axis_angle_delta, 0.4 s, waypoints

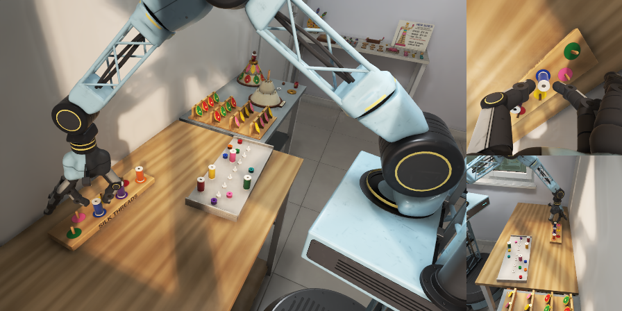R 753 327 82, 2 3 -100, 61 79 4, 33, tips 0 -29 176, 30 114 165, 0 27 178, -30 113 167. Camera 94 637 713, 44 -69 -58, -81 -58 6

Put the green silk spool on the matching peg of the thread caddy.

position: -1.6 -2.1 2.7; rotation: -0.23 0.28 -0.93 1.0; gripper: 3.3; thumb: 0.0 0.0 0.0; index: 0.0 0.9 -0.8; middle: 0.0 0.0 0.0; ring: 0.0 0.8 -0.7
